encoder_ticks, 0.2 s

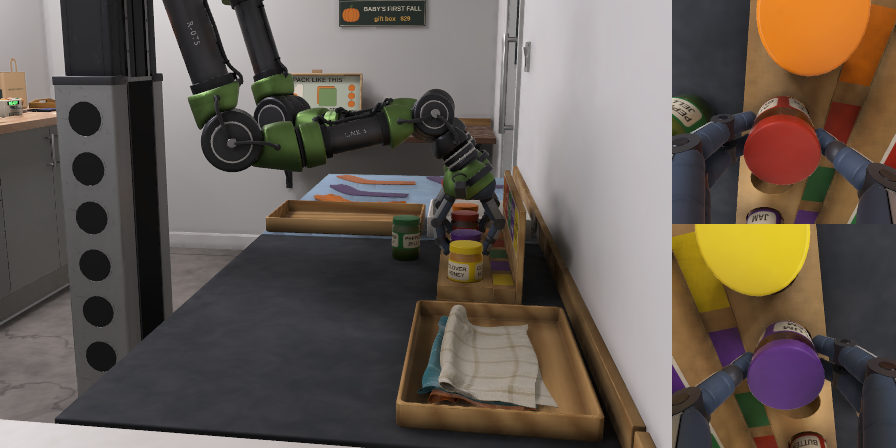R joints -16 10 92 -16 -65 -155, 579 -108 67, 0 0 -100, -99 12 0, 48, tips 0 -33 145, 12 33 146, -12 32 146. L joints -20 11 90 -17 -64 -154, 580 66 68, 0 -1 -100, 100 6 0, 47, tips 0 33 145, 12 -32 146, -12 -32 147. Torso joints 682. Base. Camera 543 -1452 399, -14 97 -21, 99 15 0
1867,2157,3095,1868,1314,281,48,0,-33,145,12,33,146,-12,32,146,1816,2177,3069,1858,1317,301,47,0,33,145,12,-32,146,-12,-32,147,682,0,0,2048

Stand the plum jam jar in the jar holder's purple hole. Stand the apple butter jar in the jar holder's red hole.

1867,2155,3097,1868,1315,281,33,0,-27,144,12,28,145,-12,27,146,1817,2174,3072,1858,1317,300,33,0,26,144,12,-27,145,-12,-27,146,682,0,0,2048
